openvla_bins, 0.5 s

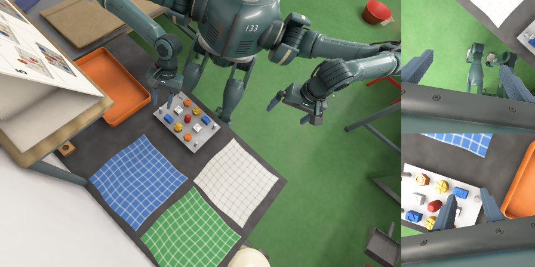R -137 -108 738, -23 67 71, -96 -26 -6, 40. L 285 -65 684, -16 35 92, -93 -36 -2, 110. Base. Camera 800, 16 -35 -92

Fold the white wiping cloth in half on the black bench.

128 128 128 128 128 128 92 128 128 128 128 128 128 255 133 142 123
